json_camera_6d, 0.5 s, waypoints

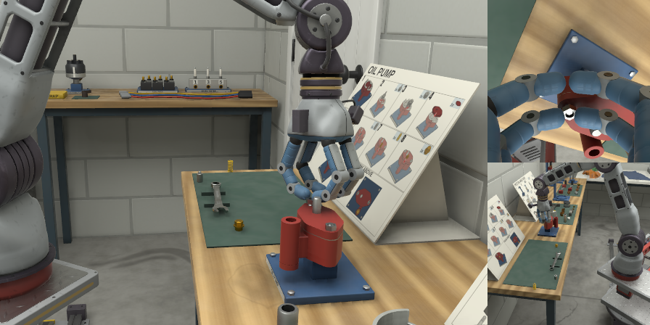R 111 55 743, 1 99 15, 66 11 -75, 2, tips 18 -10 130, 18 8 130, -18 12 131, -18 -12 130. Camera 343, 2 -96 -26
{"arm": {"position": [0.111, 0.055, 0.743], "rotation": [0.753, -0.102, 0.650, 0.658, 0.106, -0.746], "gripper": 0.002, "thumb": [0.018, -0.010, 0.130], "index": [0.018, 0.008, 0.130], "middle": [-0.018, 0.012, 0.131], "ring": [-0.018, -0.012, 0.130]}}

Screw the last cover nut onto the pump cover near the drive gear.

{"arm": {"position": [0.097, 0.055, 0.749], "rotation": [-0.065, -0.144, 0.987, 0.998, -0.012, 0.064], "gripper": 0.013, "thumb": [0.018, -0.015, 0.130], "index": [0.018, 0.014, 0.131], "middle": [-0.018, 0.014, 0.130], "ring": [-0.018, -0.014, 0.131]}}
